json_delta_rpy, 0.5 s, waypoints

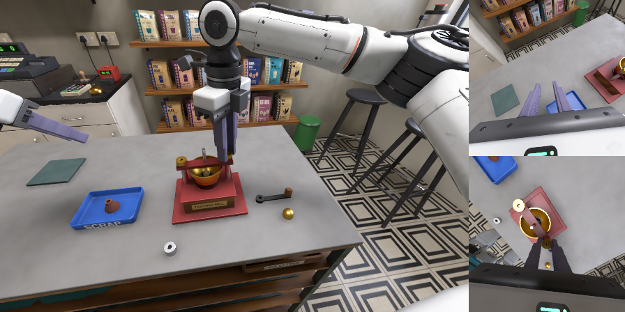R 490 -136 159, 0 0 -100, 58 -81 0, 25. L 631 202 199, 51 -35 -79, -58 -82 0, 32. Base. Camera 151 -30 433, 73 -27 -63, -35 -94 0

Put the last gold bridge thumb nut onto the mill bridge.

{"right": {"position": {"x": -0.3, "y": 0.0, "z": -5.3}, "rotation": {"roll": 0.1, "pitch": 0.0, "yaw": -24.5}, "grip": 0.00}, "left": {"position": {"x": -0.4, "y": 0.3, "z": 0.3}}, "base": {"forward": -0.1, "left": 0.0, "turn_left": 0.0}}
